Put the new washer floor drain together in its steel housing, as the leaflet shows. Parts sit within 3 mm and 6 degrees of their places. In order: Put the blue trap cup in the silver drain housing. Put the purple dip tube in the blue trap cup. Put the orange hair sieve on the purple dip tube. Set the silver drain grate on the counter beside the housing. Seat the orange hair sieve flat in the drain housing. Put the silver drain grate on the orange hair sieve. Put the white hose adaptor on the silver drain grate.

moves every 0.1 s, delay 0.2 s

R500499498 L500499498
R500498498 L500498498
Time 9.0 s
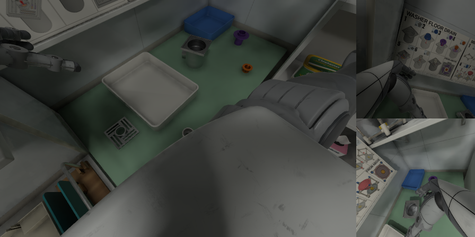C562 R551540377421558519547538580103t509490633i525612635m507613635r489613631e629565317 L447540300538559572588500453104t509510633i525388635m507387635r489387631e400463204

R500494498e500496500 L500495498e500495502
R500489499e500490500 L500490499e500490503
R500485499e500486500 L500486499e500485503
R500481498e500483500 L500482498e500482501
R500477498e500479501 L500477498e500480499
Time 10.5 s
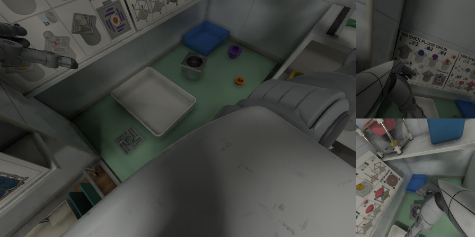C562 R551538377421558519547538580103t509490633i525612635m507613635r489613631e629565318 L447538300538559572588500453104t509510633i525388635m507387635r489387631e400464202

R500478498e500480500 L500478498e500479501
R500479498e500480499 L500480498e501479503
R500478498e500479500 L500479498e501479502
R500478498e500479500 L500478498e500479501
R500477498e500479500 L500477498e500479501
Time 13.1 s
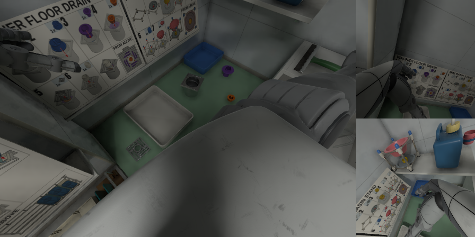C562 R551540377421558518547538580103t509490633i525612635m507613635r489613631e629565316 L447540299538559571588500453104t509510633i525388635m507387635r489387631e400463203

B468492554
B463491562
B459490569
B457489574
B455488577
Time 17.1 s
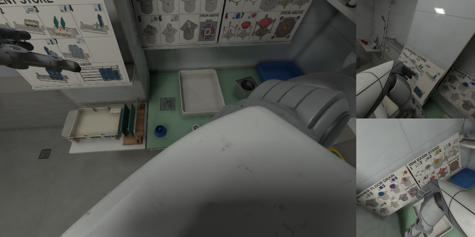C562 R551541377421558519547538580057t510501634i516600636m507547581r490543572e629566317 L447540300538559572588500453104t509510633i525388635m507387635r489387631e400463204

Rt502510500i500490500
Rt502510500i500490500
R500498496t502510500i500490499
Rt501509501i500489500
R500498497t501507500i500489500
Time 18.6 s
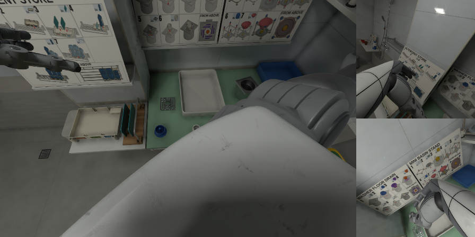C562 R548541377418554518544541580005t516534633i517564634m507547579r489543570e629567317 L447540300538559572588500453104t509510633i525388635m507387635r489387631e400463204

R473506500493499523500i499506501e498520495
R471505499491499527500m500500502e496523494
R469503499489499531500m500500501e495526494
R469502499485500535500e492529494
R470500499482500538500e491532493
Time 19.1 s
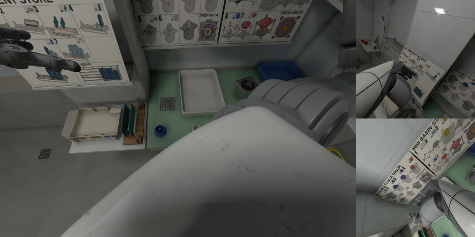C562 R535544378403522512523563574011t515532634i517570635m507547580r489543571e627575315 L447540300538559572588500453104t509510633i525388635m507387635r489387631e400463204

R473498500478500541500e490533492
R478498502474501544500e488535491
R483499505470502546500e485537490
R488503509466502548500e482538490
R493509514462502549500e479539489
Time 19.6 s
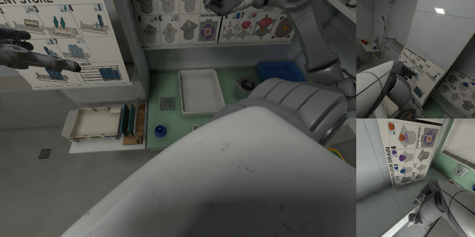C562 R519541379411457517469584545012t515531634i516571635m507547581r489543572e623591312 L447540299538559572588500453104t509510633i525388635m507387635r489387631e400463203

R497518518459502550500e477539489
R499529520457502550500e475538488
R499542520455503549500e473537487
R496555518453504547500e471535487
R491566512452504545500e471532487
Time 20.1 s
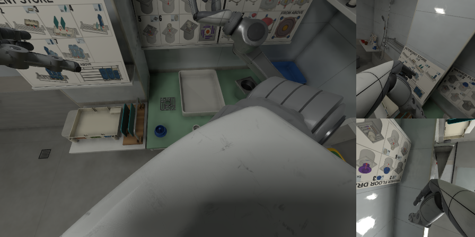C562 R518547390471431566408538499012t515531634i516571635m507547581r489543572e612610306 L447540300538559572588500453104t509510633i525388635m507387635r489387631e400463204

R485577504451505543500e471529488
R478583493451507540500e470526488
R472586481452507535500e470523489
R466585468453508531500e471521489
R463579457455508526500e471519491
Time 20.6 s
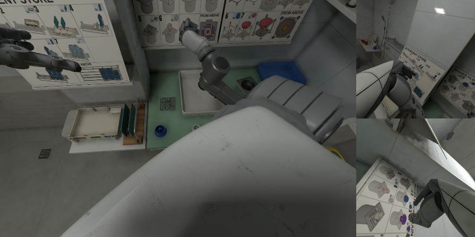C562 R514588397510506599410457512012t515531634i516571635m507547581r489543572e596628299 L447540300538559572588500453104t509510633i525388635m507387635r489387631e400463204

R463572449457508521500e471516491
R464563443460508516500e472514492
R466553439463507512500e473512493
R470543438467507508500e474511494
R474534441471506505500e476509495
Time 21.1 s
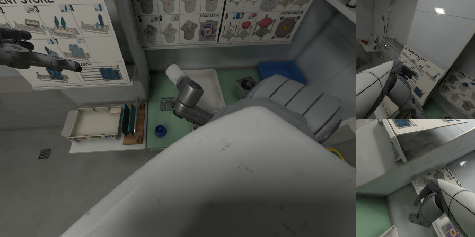C562 R495633373503579561440453564012t515531634i516571635m507547581r489543572e581638291 L447540300538559572588500453104t509510633i525388635m507387635r489387631e401463204

R479526445475505503500e479508496
R484519451479504501500e481506496
R488513459483503500500e484505497
R492509468487502499500e487503498
R495505477491501499500e490503499
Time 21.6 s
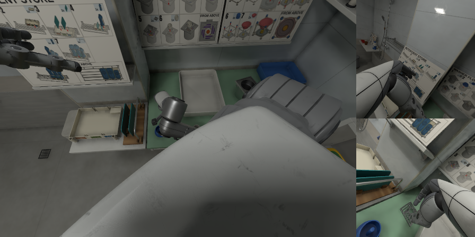C562 R481652340499599515452486587012t515531634i516571635m507547581r489543572e570643287 L447540300538559572588500453104t509510633i525388635m507387635r489387631e401463204

R497502487494500499500e493502500
R499500495497500500500e496501501
Re499500502
hold
hold
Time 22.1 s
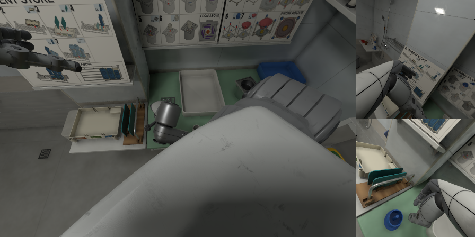C562 R478655329500600500454500589012t515531634i516571635m507547581r489543572e566644286 L447540300538559572588500453104t509510633i525388635m507387635r489387631e401463204

hold
R501500499
R500502499
R499508498
R498515498501500499500
R496524497501500498500
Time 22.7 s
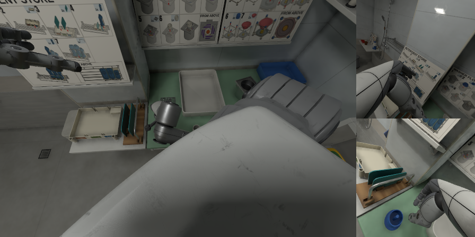C562 R478656329500600500454500589012t515531634i516571635m507547581r489543572e566644286 L447540300538559572588500453104t509510633i525388635m507387635r489387631e401463204

R495528497501500498500
R495528497502500498500
R496525497e503500498
R498519498
R500512499500500500500
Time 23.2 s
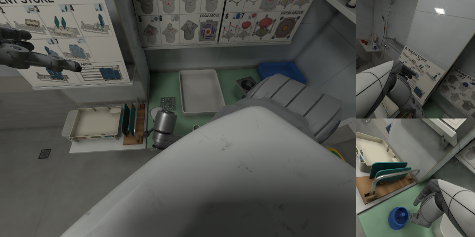C562 R476668328504600502454500589012t515531634i516571635m507547581r489543572e567644283 L447540300538559572588500453104t509510633i525388635m507387635r489387631e401463204

hold
R500500499
hold
hold
hold
hold
